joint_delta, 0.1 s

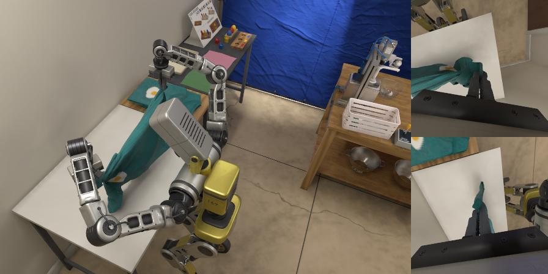R joints 163 37 -130 76 -41 115 -60, 362 -271 472, 0 0 -100, -100 0 0, 4. L joints 143 53 -106 93 -56 115 -164, 367 283 387, 0 0 -100, 47 88 0, 4. Torso joints 357. Base. Camera -274 738 1385, 25 -64 -73, -91 -41 4

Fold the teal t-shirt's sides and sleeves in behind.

R500498501496500503498496 L501499501498500502499496
